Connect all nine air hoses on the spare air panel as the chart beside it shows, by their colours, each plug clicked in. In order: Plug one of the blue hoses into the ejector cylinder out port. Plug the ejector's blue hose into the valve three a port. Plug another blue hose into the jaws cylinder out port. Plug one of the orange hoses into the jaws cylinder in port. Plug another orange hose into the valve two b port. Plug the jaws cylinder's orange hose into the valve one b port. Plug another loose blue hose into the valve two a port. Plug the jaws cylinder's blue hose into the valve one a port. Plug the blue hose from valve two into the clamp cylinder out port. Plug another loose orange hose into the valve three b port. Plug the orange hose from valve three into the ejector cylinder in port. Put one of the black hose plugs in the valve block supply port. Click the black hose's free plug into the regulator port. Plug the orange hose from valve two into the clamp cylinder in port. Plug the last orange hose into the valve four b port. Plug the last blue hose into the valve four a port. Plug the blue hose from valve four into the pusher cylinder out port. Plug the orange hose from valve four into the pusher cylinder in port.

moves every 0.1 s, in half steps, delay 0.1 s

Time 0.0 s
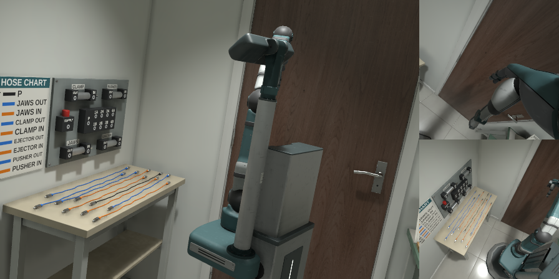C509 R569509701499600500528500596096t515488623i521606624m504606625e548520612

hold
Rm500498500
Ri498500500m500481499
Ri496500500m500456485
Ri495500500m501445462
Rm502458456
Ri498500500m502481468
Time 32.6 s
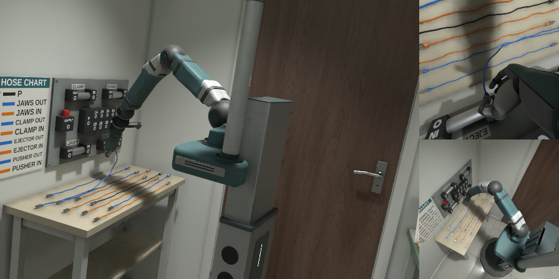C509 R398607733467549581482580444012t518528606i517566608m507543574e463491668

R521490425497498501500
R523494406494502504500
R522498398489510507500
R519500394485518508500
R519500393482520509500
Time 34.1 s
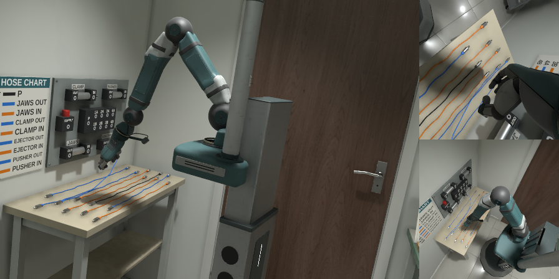C509 R416607652484575564446548431012t518528606i517566608m507543574e468469632

R518504390478512501500
R519504388478512501500
R519504388479510499500
R519504388480508497500
R519504388480508497500
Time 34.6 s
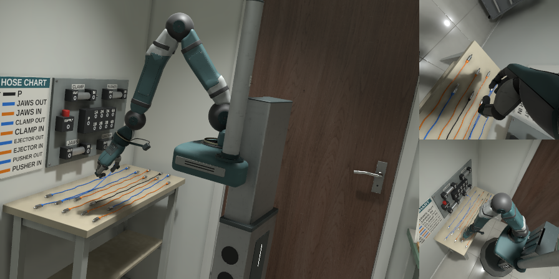C509 R422608623490586551438534429012t518528606i517566608m507543574e470468619

R521504387480510496500
R520504389480510496500
R520504391482506496500
R520504397487500496500
R515504417493494496500
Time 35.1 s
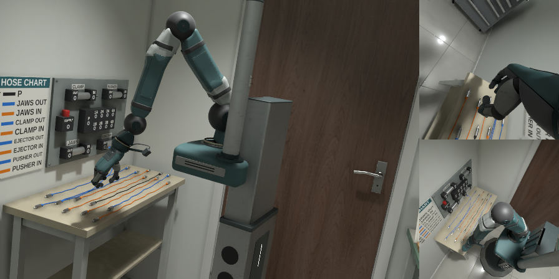C509 R427609594496593536434525429012t518528606i517566608m507543574e472468606

R512502439496490499500
R508502465
hold
R502500494
hold
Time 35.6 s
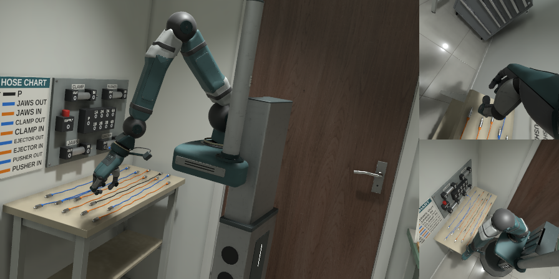C509 R429610584495594534438524425012t518528606i517566608m507543574e472469602

hold
hold
B498500497
B493500487
B486500473
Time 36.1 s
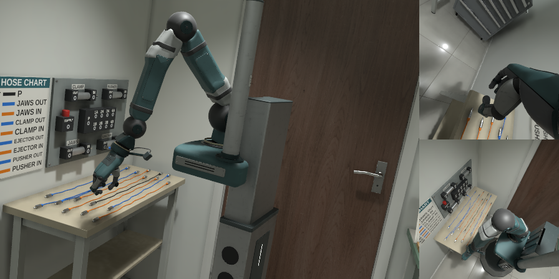C509 R430610584496594533437524426012t518528606i517566608m507543574e474469602

B479501458
B473501445
R499500502 B467502437
B463503429
B461503425
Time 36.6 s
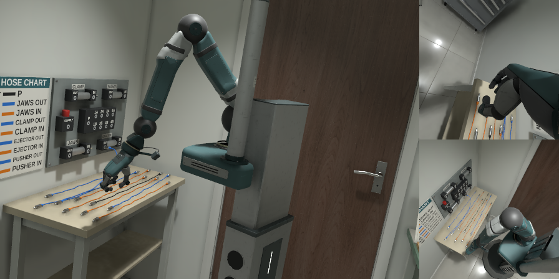C509 R439610598503594534423524440012t518528606i517566608m507543574e485469606

B461503426
B462503428
B464503432
B468502440
B473502450
